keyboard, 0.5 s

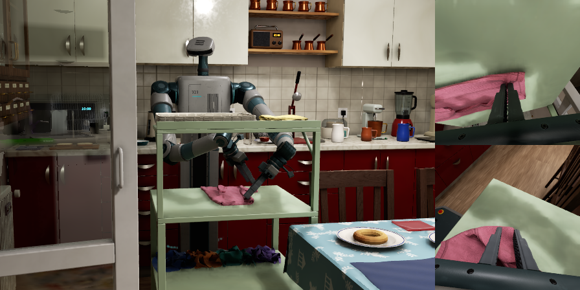R 157 439 2291, 51 80 31, 51 1 -86, 26. L 132 470 2086, -66 74 -15, 12 -9 -99, 3. Base. Camera 1301, 0 12 99, 100 -1 0

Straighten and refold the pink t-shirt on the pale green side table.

R> d10 f34 s3 i1 q2 l1 L> x2
